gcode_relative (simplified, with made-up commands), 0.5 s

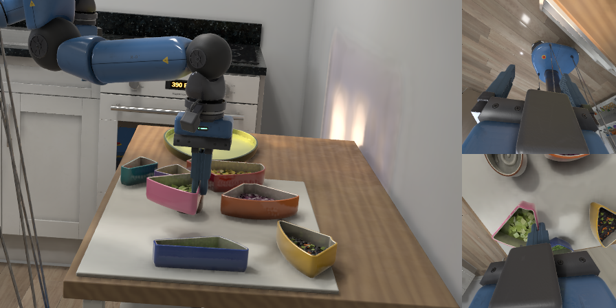R 310 -520 97, 0 0 -100, 88 -48 0, 3. L 300 235 155, 0 0 -100, 0 -100 0, 94. Base. Camera -208 -1668 505, 43 86 -27, 90 -43 8

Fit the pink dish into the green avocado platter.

T1 G91 G1 X-0.1 Y0.2 Z9.3 A0.0 B0.0 C0.0 S0.0
